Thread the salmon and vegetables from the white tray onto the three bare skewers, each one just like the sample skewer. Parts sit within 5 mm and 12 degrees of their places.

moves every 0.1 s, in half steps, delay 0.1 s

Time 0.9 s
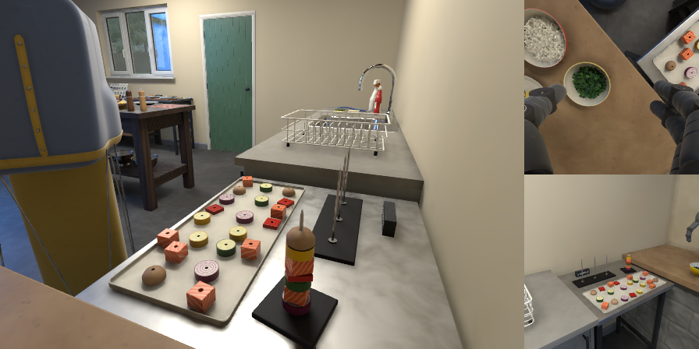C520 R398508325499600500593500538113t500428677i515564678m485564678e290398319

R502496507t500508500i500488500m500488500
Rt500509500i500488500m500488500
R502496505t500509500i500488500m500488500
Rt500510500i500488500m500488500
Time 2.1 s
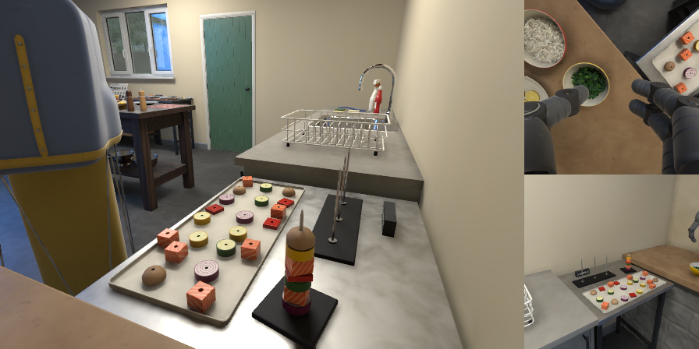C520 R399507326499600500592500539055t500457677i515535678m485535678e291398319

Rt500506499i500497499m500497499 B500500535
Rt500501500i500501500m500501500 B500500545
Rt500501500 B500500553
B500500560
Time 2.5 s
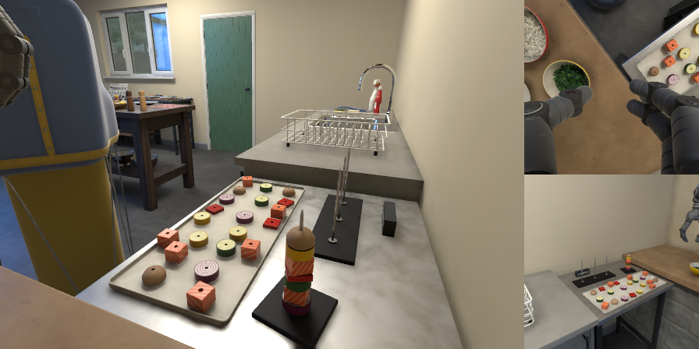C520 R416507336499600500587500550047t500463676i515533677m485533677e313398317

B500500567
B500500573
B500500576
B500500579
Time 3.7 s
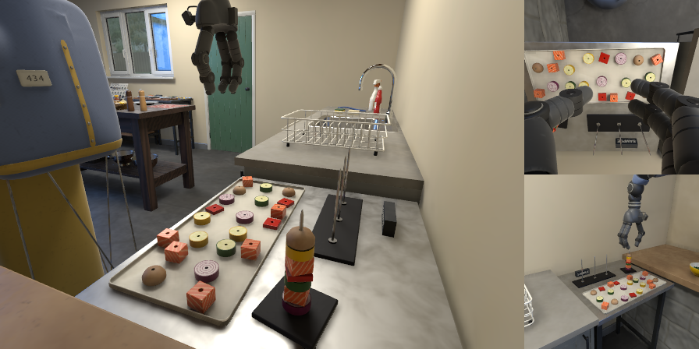C520 R475507420499600500540501592049t500463676i515534678m485534678e401398341

B500500545
B500500535
B500500525
B500500515
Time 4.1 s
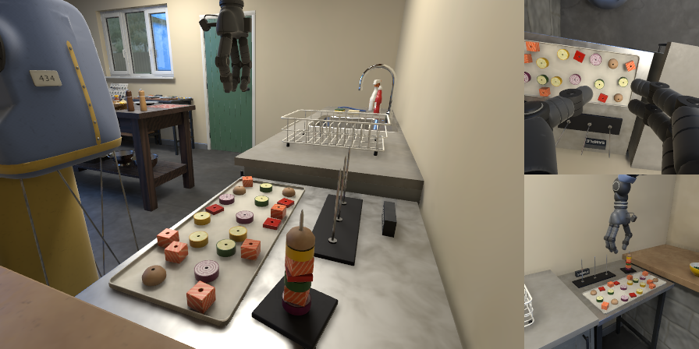C520 R480507443499600499527501596049t500463676i515535678m485535678e419398355

hold
hold
hold
hold
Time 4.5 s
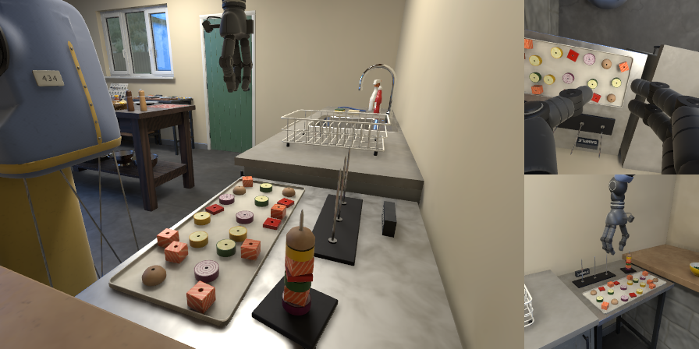C520 R480507446499600500525501597049t500463676i515535678m485535678e420398356

hold
R501516492
R504536476500502500500
R507560458500504500500
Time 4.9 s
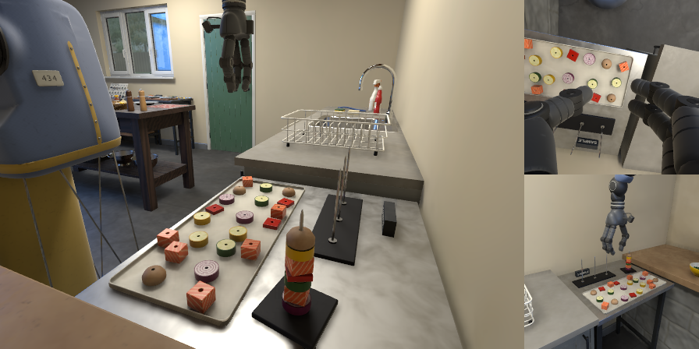C520 R480508445499600500525501597049t500463676i515535678m485535678e420399355

R511576446500504500500e513544458
R511586440500504500500e514550456
R511584440e512552453
R511586440501504498500e510556453
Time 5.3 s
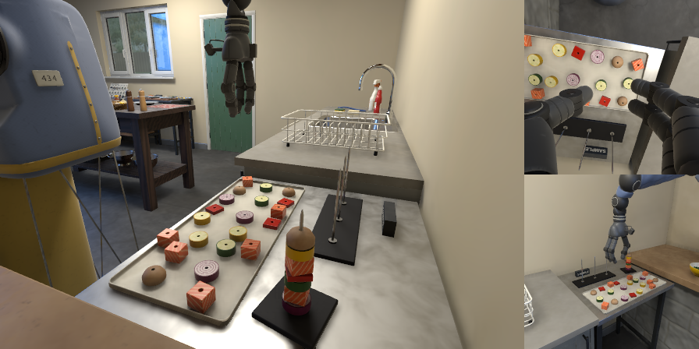C520 R483527432499600500528500596049t500463676i515535678m485535678e424410344

R511586438499506497500e510556455
R512588436498506499500e509558457
R512586436500506500500e507556458
R512586436501506498500
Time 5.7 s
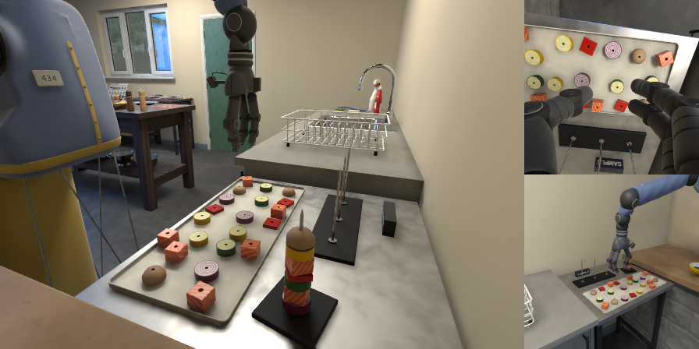C520 R486546418499600500532500595049t500463676i515535678m485535678e425422335

R513582434499506497500
R511580438
R511574445498504499500e503550469
R506558466501504498500e504538482
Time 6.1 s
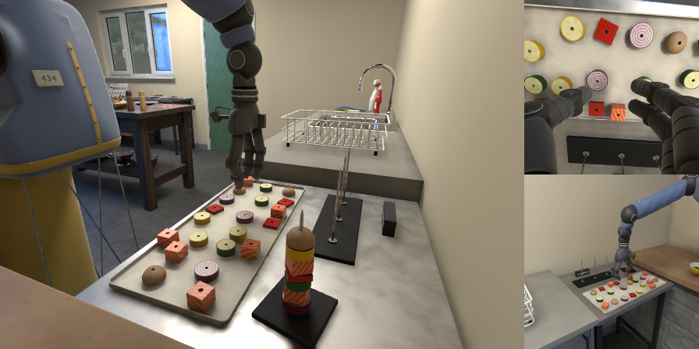C520 R489565404499600500535500594049t500463676i515535678m485535678e426434327

R501540485
R499518496499502497500
hold
hold
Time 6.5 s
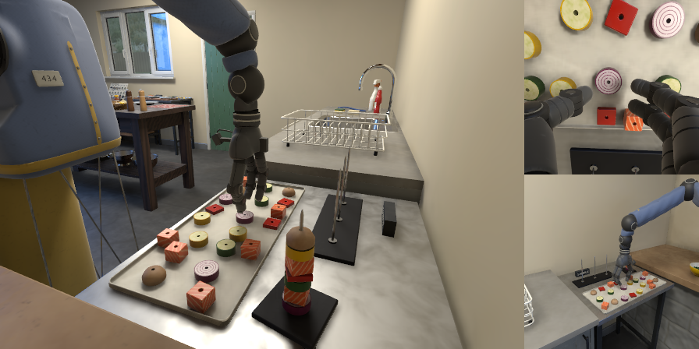C520 R490572400500600501537500593049t500463676i515535678m485535678e426437325

hold
hold
R496512501
R492528499
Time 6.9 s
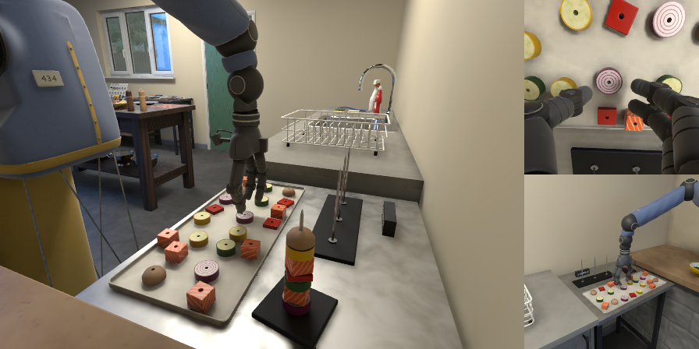C520 R490573400500600500537500593049t500463676i515535678m485535678e426437325

R492540499499500497500
R496538501
R497528503
R497516503
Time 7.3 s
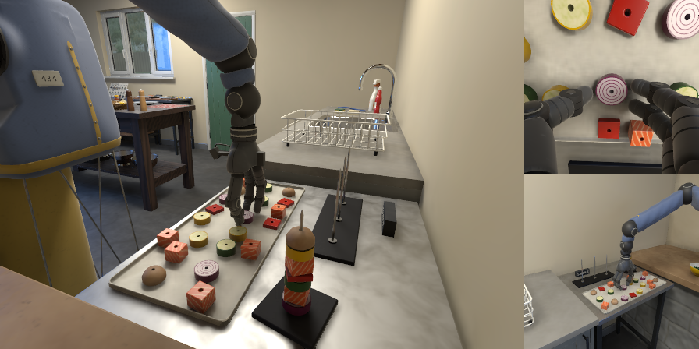C520 R489581399501600500537500593049t500463676i515534678m485535678e428443325

R499510504
R499514504
Ri500501501
hold
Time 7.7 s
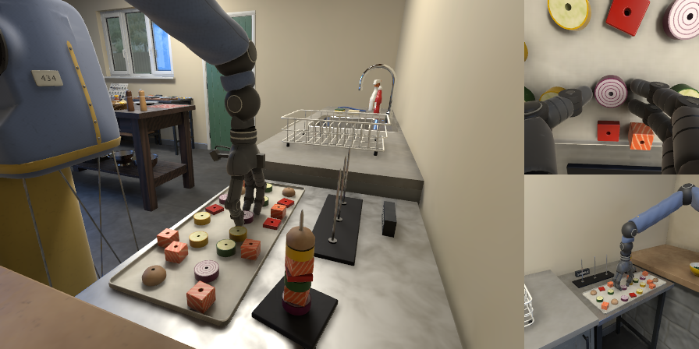C520 R489582399501600499537500593049t500462676i515534677m485534677e429443325

Rt500503500i500499501m500498500
Rt500505499i500498500m500497500
hold
R495512502i500498500e499506496
R490510503e499506496
Rt500503500e501508496
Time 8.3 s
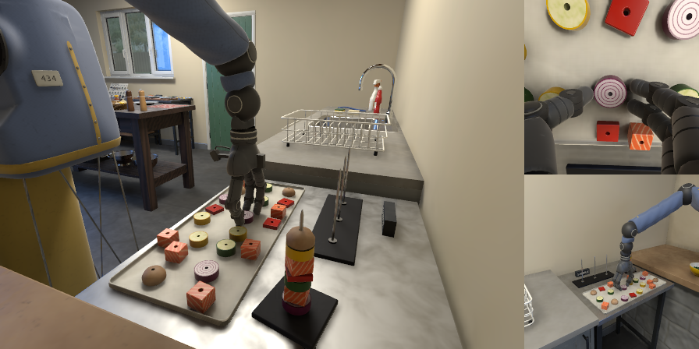C520 R489582400501600500537500593046t500465675i515533677m485533677e429443325

R493512502
Rt500500501i500500501m500501501
Ri500501501
Rt500499501
Rm500502500
Rt500500501i500500501m500500501
R495506502t500503500i500497500m500497500
R495500502t500504500
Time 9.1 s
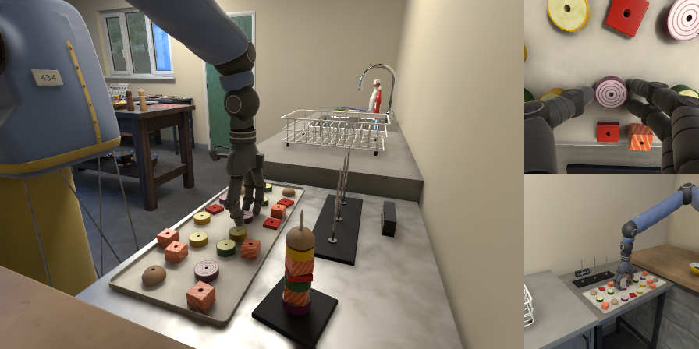C520 R489582400501600500537500593043t500466676i515532677m485532678e428443325

R495500502i500496500m500496500
Rt500504500
Rt500504500i500497500m500497500
Ri500496500m500497500
Rt500504500
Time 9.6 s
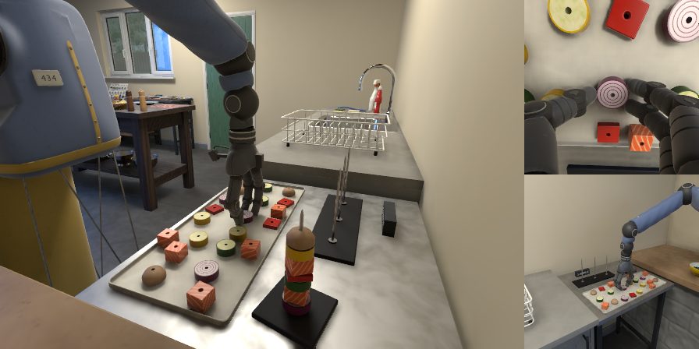C520 R488581400501600500537500593037t500469676i515529677m485528678e428442325

R497496503t500504499i500496499m500497499
R497480503t500505499i500496499
R501456503i500495499m500497499
R510426497e481460500
R520410490e478450503
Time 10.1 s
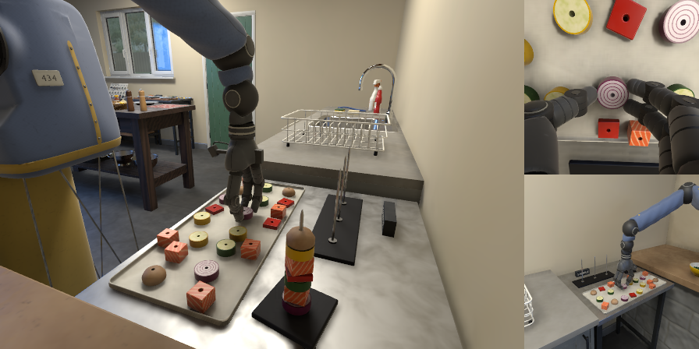C520 R489576400501600500537500593035t500470676i515528677m485527677e426437324

R542410479e483456507
R562422469499500502500e493466513
R575434461e503476520
R579438458499500502500e508480524
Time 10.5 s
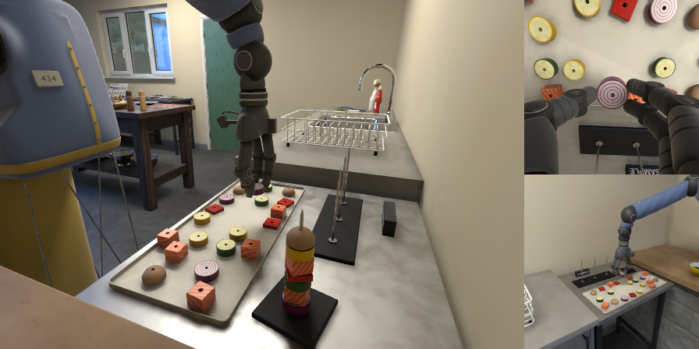C520 R497559395501600500537500593035t500470676i515528677m485527677e423430326

R579438458e511482527
R578436460e514482533
R578438460e520484539
R579442458498500499500e524488545
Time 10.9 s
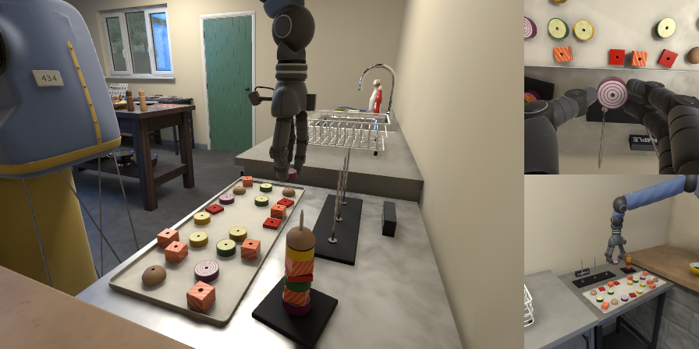C520 R515546386499600500537500593035t500470676i515528677m485527677e424425331

R579456458e532500547
R577470462498500499500e537510551
R559488470
R539500480
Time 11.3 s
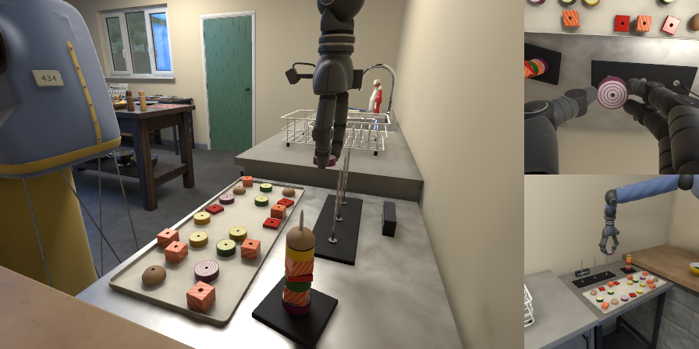C520 R534537376499600501537500593035t500470676i515528677m485527677e431424343

R517502489
hold
hold
hold
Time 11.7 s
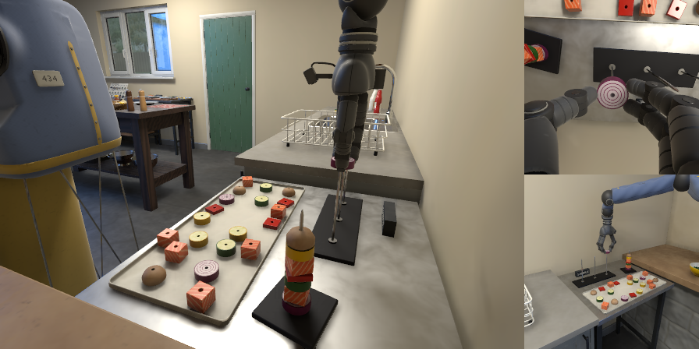C520 R538537373499600500537500593035t500470676i515528677m485527677e433425344

hold
hold
R499500504
R501498504
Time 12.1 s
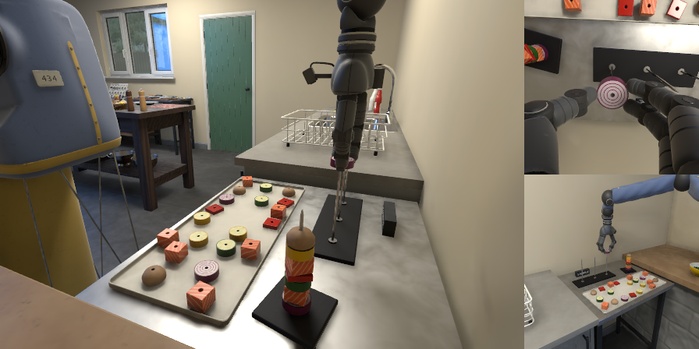C520 R538537374499600500537500593035t500470676i515528677m485527677e433425344

hold
hold
hold
R495498502
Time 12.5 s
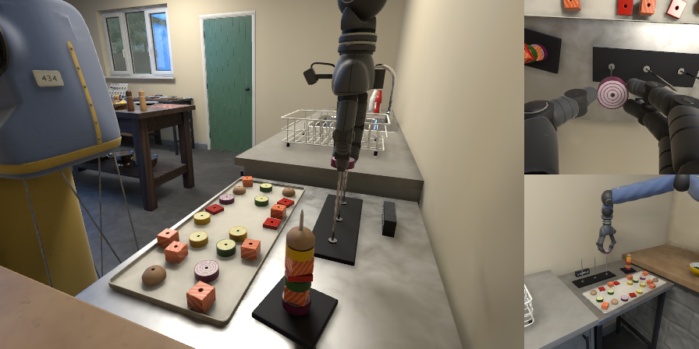C520 R538537374499600500537500593035t500470676i515528677m485527677e433425345

R495502502
R495504502
R497506503
R497508501
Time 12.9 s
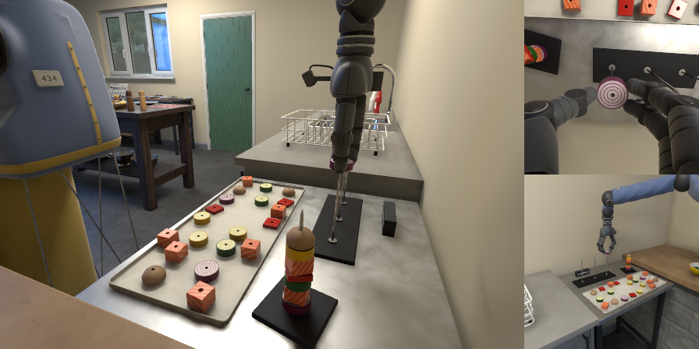C520 R537538374499600500537500593035t500470676i515528677m485527677e433425344

R497508501
R499504504
R499500504
hold
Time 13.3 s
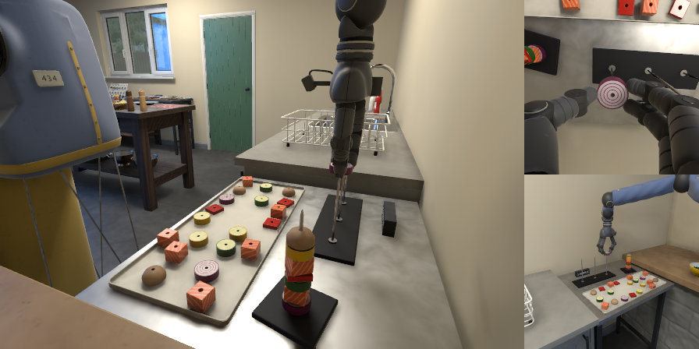C520 R537540374499600500537500593035t500470676i515528677m485527677e433426343

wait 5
R497496501
hold
hold
hold
R499518504
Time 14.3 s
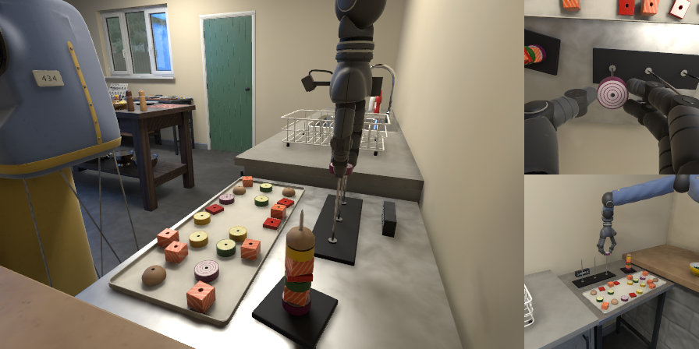C520 R537540374499600500537500593035t500470676i515528677m485527677e433426343

R499542504499500497500
R495560502494500487500e498532470
R492564504489500473500e481526446
R490564505487500466500e474544429
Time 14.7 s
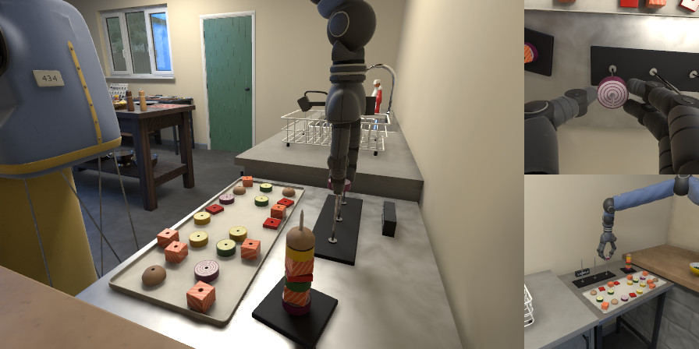C520 R537552374509600495537501593035t500471676i515528677m485527677e432431337

R490566505487500464500e481556434
R492568506489500471500
R495566507494500481500t500504499m500497500
R498564506497500490500
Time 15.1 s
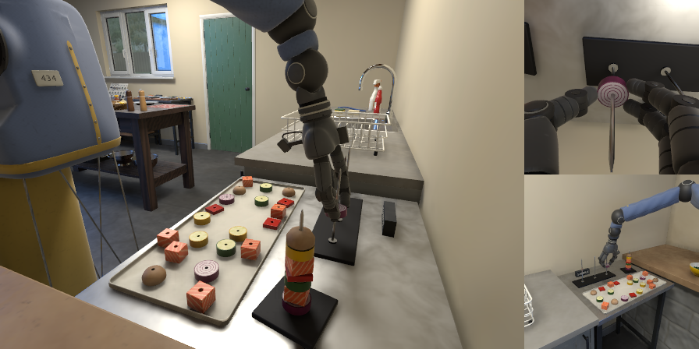C520 R536565374528595489537501593034t500471676i515528677m485527677e429438328

R497560503t500505499e511570481
R497542501e509564482
R497530501
R499510502i500496500
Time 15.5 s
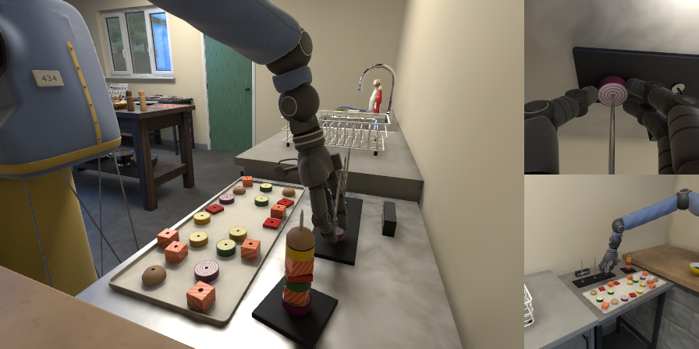C520 R536578374530595488537500593033t500471676i515528677m485527678e431451324

hold
Rt500505499i500495499
hold
Rt500504499
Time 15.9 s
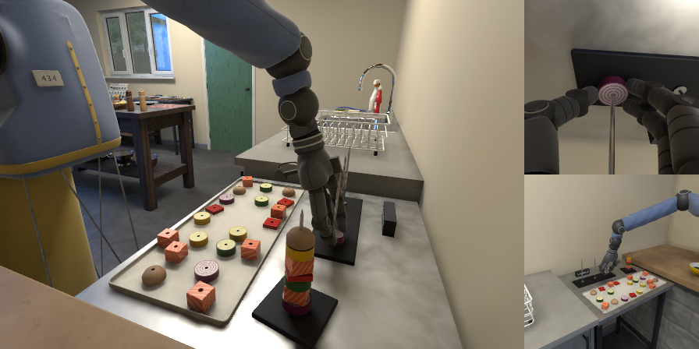C520 R536578374530595488537500593033t500472676i515528678m485526678e431451324

Rt500501500i500499500m500499500
Rt500499500i500501500m500501500
R499494504t500498500i500502500m500503500
R499492504t500497500i500504500m500504500
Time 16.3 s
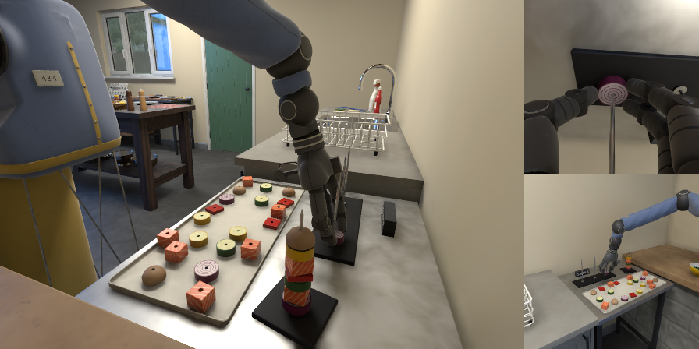C520 R536578374530595488537500593036t500470676i515529678m485527678e431451324

R497480503501506503500t500496500i500505500m500505500
R489468507502512505500t500494500i500505500m500506500
R465470515502518507500t500496500m500505500
R438482518503524510500e495494496
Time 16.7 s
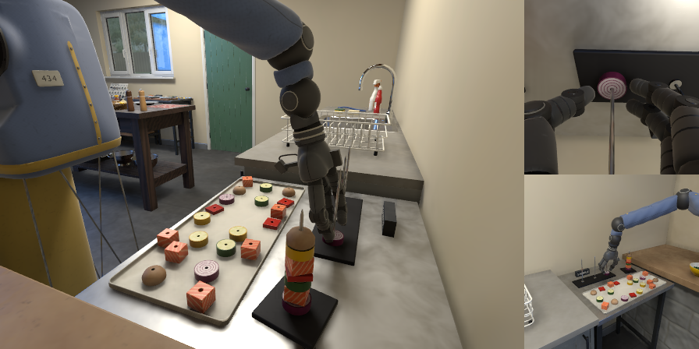C520 R533573375526596487544500590047t500464676i515534678m485533678e430449325

R415488500507530511500e479494476
R404490478507530511500e464496458
R400490460509532512500e454500445
R402488453511532512500
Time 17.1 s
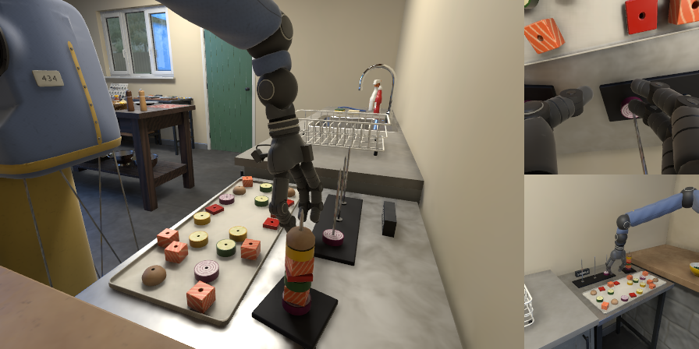C520 R516572373518597487560500580048t500464676i515535678m485535678e426447319

R404488449511532512500
R404490449511532512500
R404490449511532512500e431508437
R404488449511532512500e427506438
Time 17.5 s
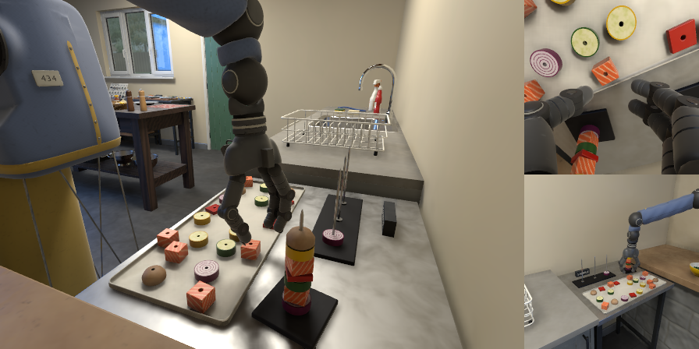C520 R493569360507599492579499561048t500464676i515535678m485535678e408448301

R407488452511530510500e422512438
R416492455510528508500e425516443
R439506468508522507500
R467514484507516505500
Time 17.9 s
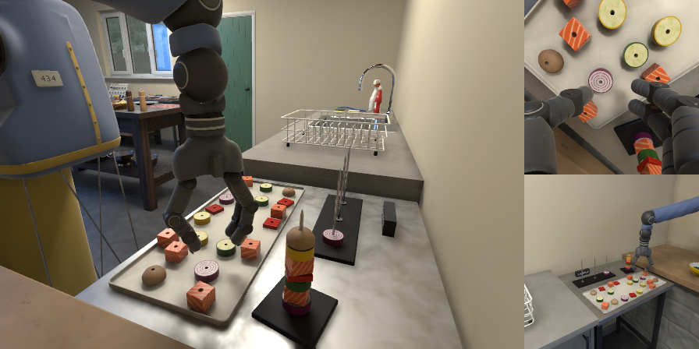C520 R477568351502600498589500545048t500464676i515535678m485535678e395449291

R488514498503510503500
hold
hold
hold
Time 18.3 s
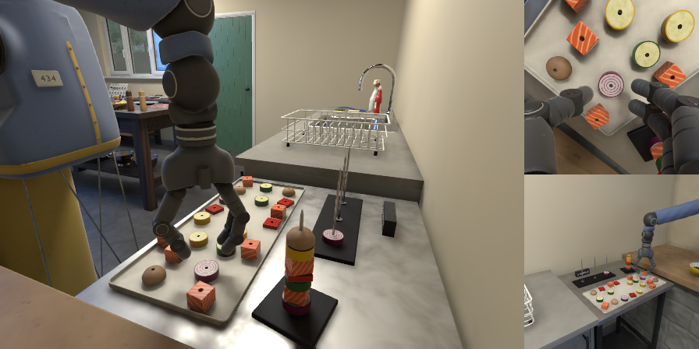C520 R475571350500600500592500540048t500464676i515535678m485535678e391452288

R497496501
R497498501
R497510501
R497524501502498501500
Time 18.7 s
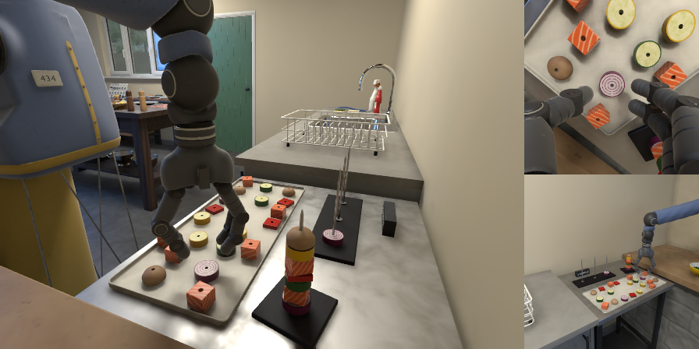C520 R474572350500600500592500540048t500464676i515535678m485535678e391452288

R498534499
R498536499
R499530502
R499520504
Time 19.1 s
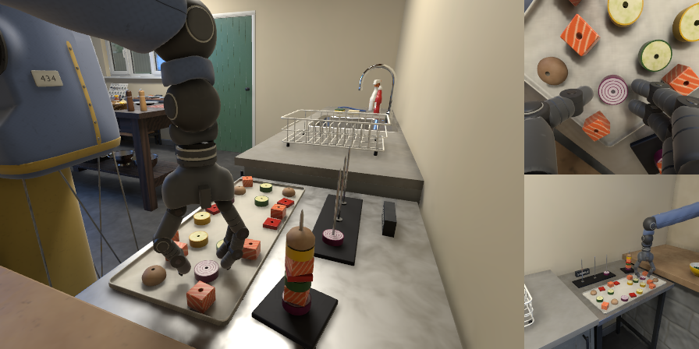C520 R474579349499600501591500540048t500464676i515535678m485535678e392456288

R497510503
Re500500500
hold
hold
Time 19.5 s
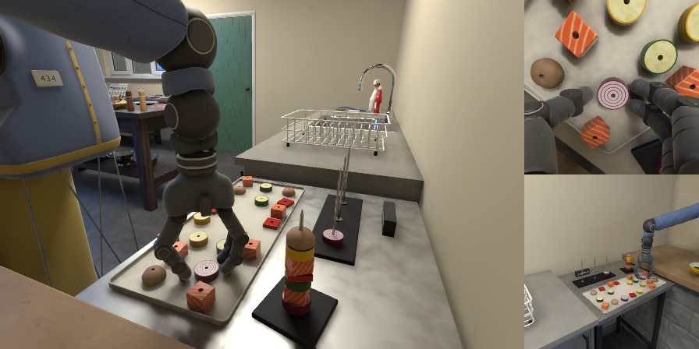C520 R474581349499600501591500540048t500464676i515535678m485535678e393457288

Rt500504500i500496500m500496500
Rt500510500i500495500m500495500
Rt500504500i500495500
Rt500504500i500495500m500495500
Rt500499500i500495500m500495500
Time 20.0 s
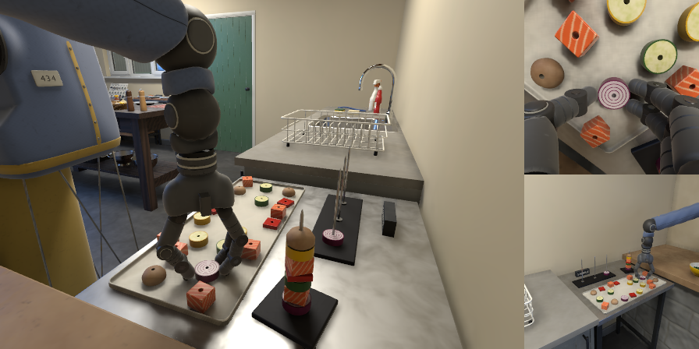C520 R474581349499600501591500540038t500470676i515531678m485531678e393457288

Ri500499500m500499500
Rt500503499i500499499m500499499
Rt500507498i500497499m500498499
R499494502m500497499
R499476504i500496499
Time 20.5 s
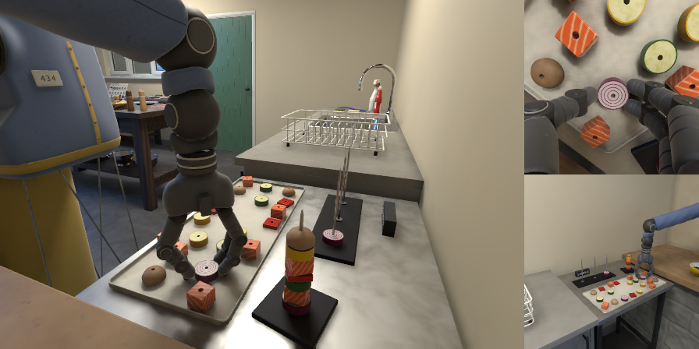C520 R474581349499600501591500540035t500471676i515529678m485529678e393457288

R501452504m500496499
R511426510500490500500
R527410520500478500500e513452522
R551418537500474500500e540444542
